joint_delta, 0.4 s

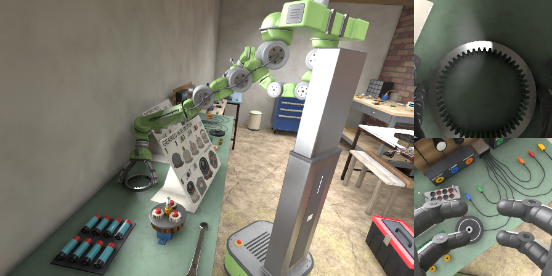R joints -11 10 61 66 138 121 -132, 665 -80 399, 61 11 -78, 19 -98 1, 27, tips 18 -21 131, 18 21 130, -18 21 131, -18 -22 131. L joints 58 50 -1 19 123 84 -12, 264 729 22, -44 27 -86, 54 84 0, 126, tips 19 74 146, 18 -74 147, -18 -74 147, -18 74 147. Torso joints 819. Base. Camera -547 990 564, 74 -57 -36, -58 -81 8

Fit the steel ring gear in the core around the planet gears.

R500500500500500500500501t500500500i500500500m500500499r500500500 L500502498499501499500497t500493501i500506500m500506500r500494500 B500500500
